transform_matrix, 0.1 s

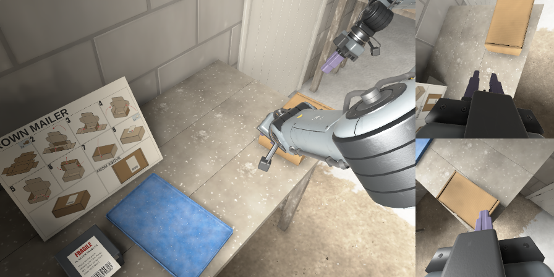R 331 -115 1000, 33 41 -85, 72 -69 -6, 0. L 311 281 1003, 40 -49 -78, -91 -11 -40, 26. Base. Camera 83 852 1630, 41 -53 -74, -77 -63 3
right matrix: 0.611 0.719 0.333 0.331 0.590 -0.693 0.415 -0.115 0.529 -0.057 -0.847 1.000; gripper: 0.000
left matrix: -0.110 -0.910 0.400 0.311 -0.867 -0.109 -0.486 0.281 0.486 -0.401 -0.777 1.003; gripper: 0.026
base: 0.000 0.000 0.000

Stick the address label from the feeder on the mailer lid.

right matrix: 0.611 0.718 0.333 0.331 0.589 -0.693 0.414 -0.115 0.529 -0.057 -0.847 0.981
left matrix: -0.110 -0.910 0.399 0.311 -0.868 -0.108 -0.485 0.281 0.485 -0.400 -0.778 0.984
